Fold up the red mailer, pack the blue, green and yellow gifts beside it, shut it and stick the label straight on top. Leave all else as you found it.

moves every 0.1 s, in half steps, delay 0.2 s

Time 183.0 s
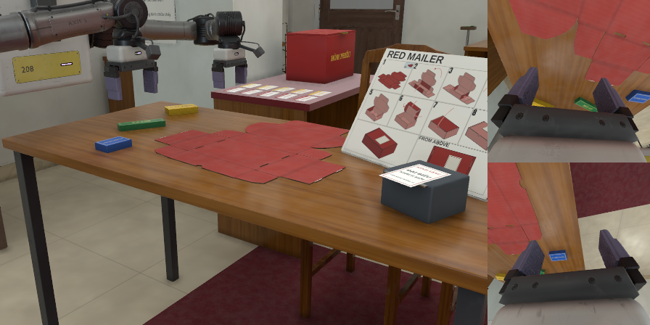C518 R437553537500600500439500421094e367517496 L489565637500600500439500421094e466529715

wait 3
Re500498500 Le500496500
Re499496498 L500502500e500490500
R500502500 Le500488500
R500502500e500492500 Le498488499
Re500488500
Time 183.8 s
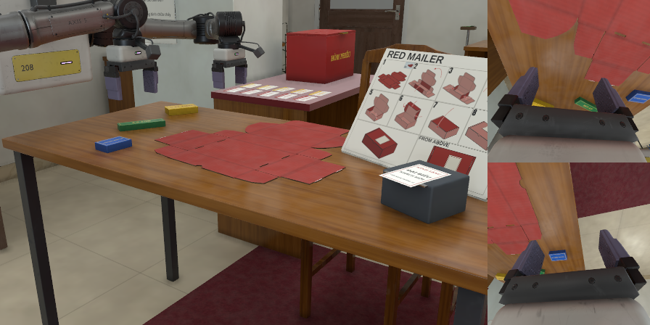C518 R437552537500600500439500421094e367517496 L489565637500600500439500421094e466528715

Re498488499 Le498486501
Re498492499 Le497480503
Le498476501
Re500488500 Le499478502
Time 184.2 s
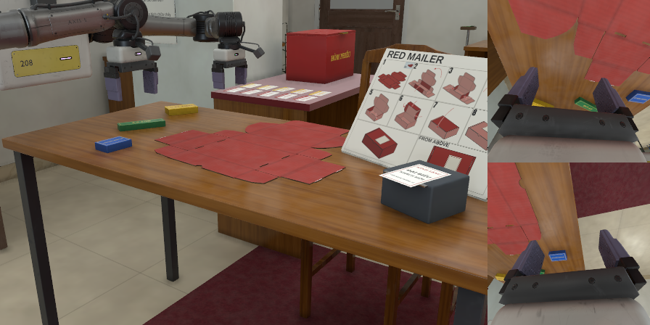C518 R437553537500600500439500421094e367515496 L489565637500600500439500421094e466527716

Re500488500 Le499478502
Re500486500 Le498476501
Re498482499 Le498472499
Re498482499 Le498472499
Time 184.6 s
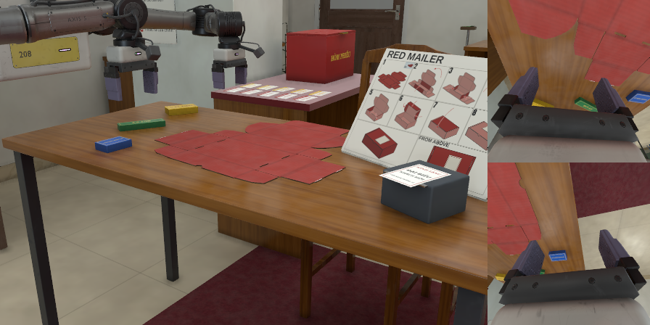C518 R437553537500600500439500421094e367512495 L489565637500600500439500421094e465521716

Re500482500 L500502500e498472499
R500502500e500482500 Le501470498
Re499484502 Le501474498
Re499484502 Le499474498
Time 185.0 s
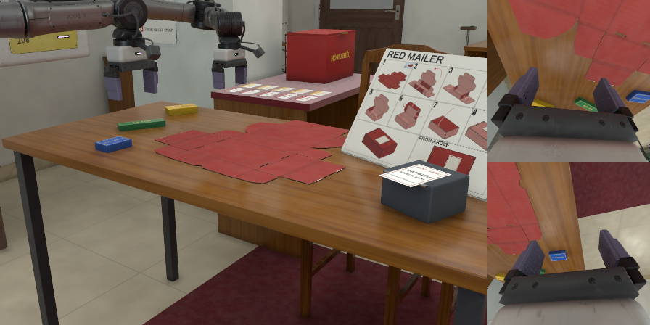C518 R437553537500600500439500421094e367508496 L489565637500600500439500421094e465515716

Re499478502 Le499470498
Re499478502 Le501468496
Re499482502 Le501472496
Re499486502 Le499476496
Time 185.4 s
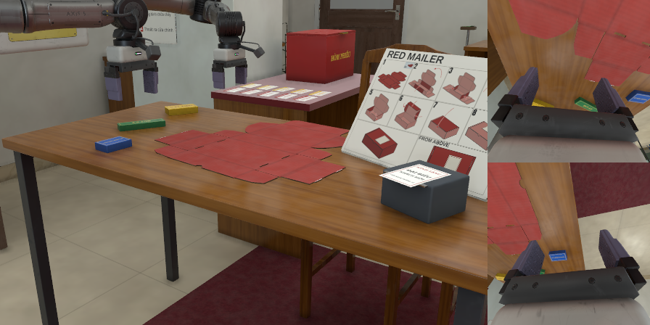C518 R437553537500600500439500421094e366504496 L489565637500600500439500421094e465509715

Re499482504 Le499476496
Re499478504 Le500472494
Re499478504 Le500470494
Re499478504 Le500470492
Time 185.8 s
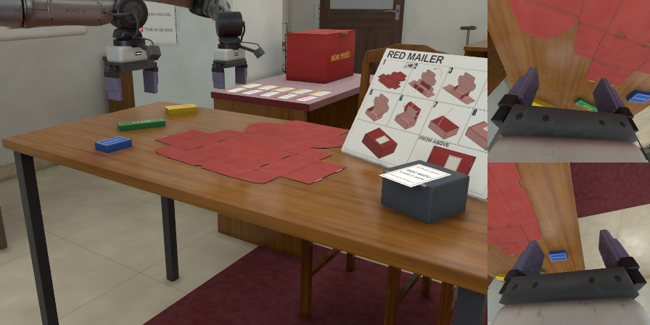C518 R437553537500600500439500421094e366500496 L489565637500600500439500421094e465503714

Re500480506 Le500470492
Re500478506 Le500472492
Re500478506 Le500472492
Re500478506 Le500472492
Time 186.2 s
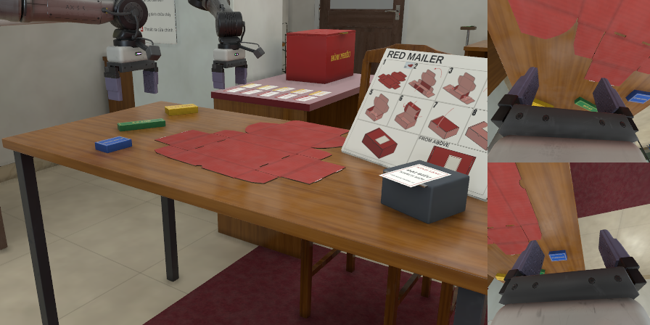C518 R437553537500600500439500421094e366496498 L489565637500600500439500421094e465497712

Re500480506 Le500474492
Re500480506 Le500476492
Re500480506 Le500476492
Re500482508 Le498478491
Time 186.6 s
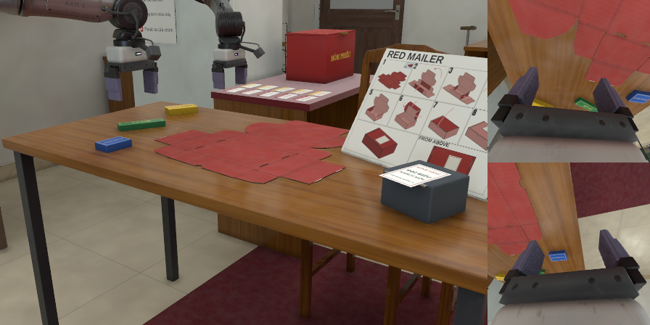C518 R437553537500600500439500421094e366491499 L489565637500600500439500421094e465491711

Re500480508 Le499476489
Re502478509 Le499474489
Re502478509 L500498500e499476489
Re502480509 Le499478489
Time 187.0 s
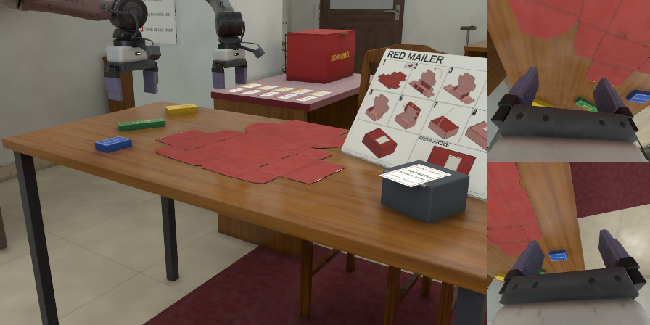C518 R437553537500600500439500421094e367487501 L489565637500600500439500421094e465486708

R500498500e500484508 Le498482491
Re500488506 Le498486491
Re500488506 Le500486494
Re501488504 Le500488494
